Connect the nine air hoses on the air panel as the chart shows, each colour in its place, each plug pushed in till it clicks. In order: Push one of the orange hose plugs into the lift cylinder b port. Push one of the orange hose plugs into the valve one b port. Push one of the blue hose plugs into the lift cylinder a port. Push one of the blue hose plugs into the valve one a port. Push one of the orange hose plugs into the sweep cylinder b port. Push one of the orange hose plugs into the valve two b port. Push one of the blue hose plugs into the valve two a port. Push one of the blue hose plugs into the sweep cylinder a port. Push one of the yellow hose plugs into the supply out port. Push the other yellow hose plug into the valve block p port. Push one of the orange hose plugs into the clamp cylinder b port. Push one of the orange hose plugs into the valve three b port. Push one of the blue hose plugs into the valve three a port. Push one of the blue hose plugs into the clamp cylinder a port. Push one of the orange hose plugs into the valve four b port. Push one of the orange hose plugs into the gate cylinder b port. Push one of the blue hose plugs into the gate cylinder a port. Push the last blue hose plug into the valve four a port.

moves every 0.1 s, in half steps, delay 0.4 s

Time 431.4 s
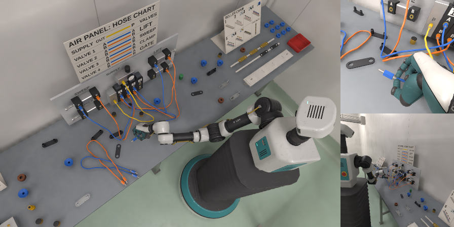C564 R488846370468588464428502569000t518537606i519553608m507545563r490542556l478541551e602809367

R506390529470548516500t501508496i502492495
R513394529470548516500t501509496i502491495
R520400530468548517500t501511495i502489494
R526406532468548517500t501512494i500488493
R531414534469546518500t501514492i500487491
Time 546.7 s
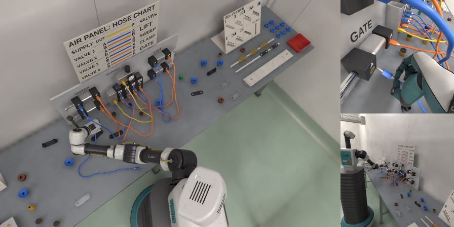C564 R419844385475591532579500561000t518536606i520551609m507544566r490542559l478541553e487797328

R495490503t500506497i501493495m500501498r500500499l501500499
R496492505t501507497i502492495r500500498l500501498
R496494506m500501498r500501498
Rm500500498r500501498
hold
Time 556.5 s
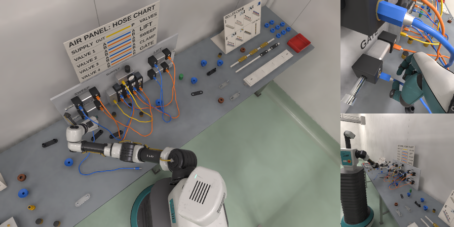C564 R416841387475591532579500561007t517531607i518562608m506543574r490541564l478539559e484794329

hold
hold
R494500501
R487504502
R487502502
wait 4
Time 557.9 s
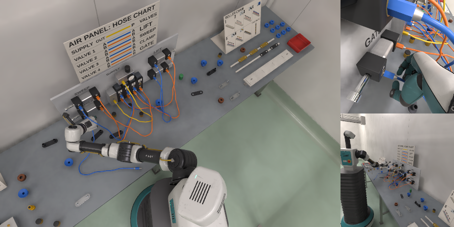C564 R414842388475591532579500562006t518532607i518562608m506543574r490540566l478539560e481791328

Ri500498500
Rt500497499
Rt500504497i501494497m500500499r500500499l501501499
Rt501509494i502489494m500500497r500500497l501500497
Rt501513493i502487492
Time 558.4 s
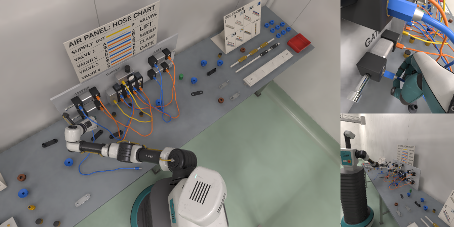C564 R414842388475591532579500562000t518536607i519556608m506543574r490540566l478539560e481791328

Rt502513493m500500497r500500497l501500497
Ri502488493m500500497r500500497l501501497
Rm500500497
Ri501487492m500500497r500500497l500500498
Rt501511495i502489494m500500497r499500497l500500498
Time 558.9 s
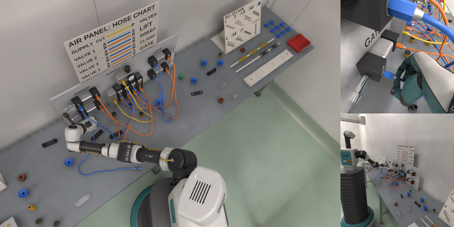C564 R414842388475592532579500561000t518537605i520554607m506543571r491540563l479539557e481791328

Rm500500497l500500498
Rm500500497r500501497l500501498
Rm500500497r500501498
Rt501509496i502490495m500500497r500501498l500501498
R500496500t501505498i502493497m500501498r500501499
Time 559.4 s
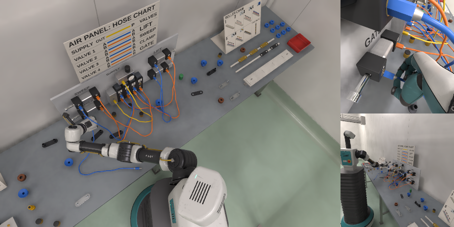C564 R414842388475591532579500561000t517537606i519554608m507544567r490540559l479540553e481791328

R499496503l500501499
R496496506t501507497i501492496m500501499r500502499
R493496508t501508496i501491495
R492496511t501510495i501490494
R490496512t502511494i502489493
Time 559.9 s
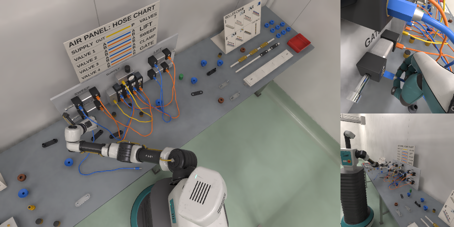C564 R414842388475592532579500561000t518537606i520554608m507544563r490542556l478541551e480791328

R490494512t501512494i499487492r499500500
Rt502513493i500486491
R498494501t503513493
R503494496
R504496494
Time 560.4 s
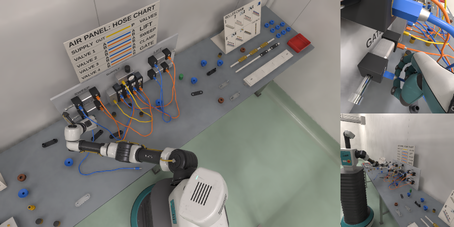C564 R413842389475592532579500561000t516537605i519554608m507545562r490543556l478541551e478788328

R505496493
hold
hold
hold
Rt502511494i502489493m500500501r500500501l500500501
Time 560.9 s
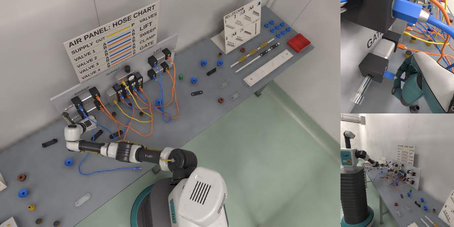C564 R414842389475591532579500561000t517537605i519554608m507545562r490543556l478541551e480790328

Rt502504498i501497497m500499505r500499504l501498502
Rt501495500i499507499m500499509r500498508l501498505
Rt501491502i498511500m500500508r500499506l501498507
Rt500490502i498511500m500500506l500499506
Rt500494501i499506501m500499504r500500502
Rt500499500m500500503r500500502
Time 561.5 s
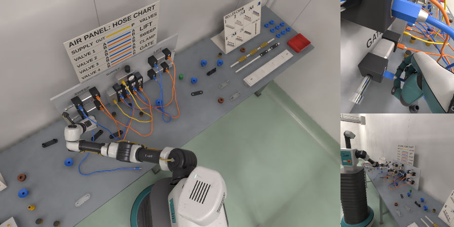C564 R414842389475592532579500561000t518536605i519556608m507544567r490542560l479540553e480790328

Rt500501499i500499500
R506486495r500500501l501500501
R510472488r500499501
R519460477500498500500
R527454461499496498500r500499501
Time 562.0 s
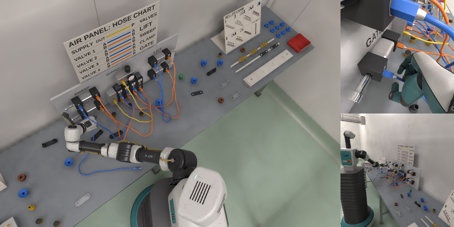C564 R414842388475592532579500562011t518529607i518566608m507544574r490541565l478539559e480790328

R525456447495486494500
R508462437488472486500
R488466428481458485500
R466468412478452487500
R456470401475448490500
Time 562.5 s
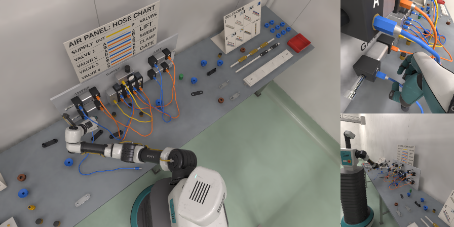C564 R418834382475592530576500564010t518529606i518565608m507544574r490540566l479539560e487797328

R449474391474448493500
R457480394474446493500
R466486398476448492500
R476494404475448490500
R483498410477448489500
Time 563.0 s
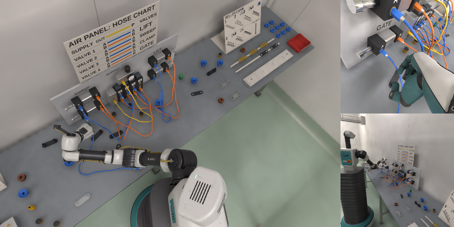C564 R409827357479598500543509590010t518529606i518565608m507544574r490540566l479539560e486798321

R488502410476446488500
R492504410477446489500
R495504411475448490500
R497504411476446492500
R500504412478446491500
